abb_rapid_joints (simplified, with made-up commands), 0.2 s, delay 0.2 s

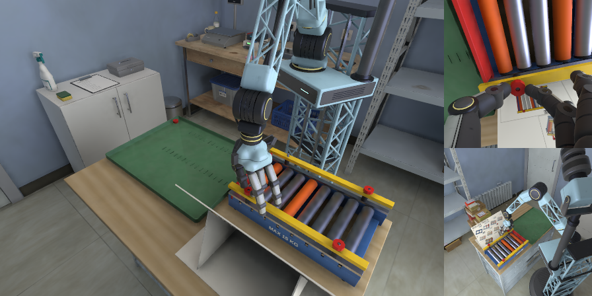R joints -37 41 4 104 0 34 -63, 571 436 136, 0 5 -100, -22 97 5, 22, tips 0 -24 175, 30 96 176, 0 22 178, -30 94 176. Torso joints 626. Base. Camera 860 930 715, -30 -74 -60, -93 38 0
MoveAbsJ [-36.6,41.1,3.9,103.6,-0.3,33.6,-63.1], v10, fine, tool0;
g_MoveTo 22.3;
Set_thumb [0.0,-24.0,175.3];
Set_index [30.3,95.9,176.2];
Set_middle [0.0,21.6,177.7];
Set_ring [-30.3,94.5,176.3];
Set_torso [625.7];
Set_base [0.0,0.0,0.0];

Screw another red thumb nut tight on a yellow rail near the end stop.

MoveAbsJ [-47.7,40.9,-9.8,104.8,13.0,31.9,-26.8], v300, fine, tool0;
g_MoveTo 7.0;
Set_thumb [0.0,-17.0,173.3];
Set_index [30.3,94.4,176.4];
Set_middle [0.0,8.6,173.7];
Set_ring [-30.3,94.3,176.4];
Set_base [-0.1,0.2,0.0];
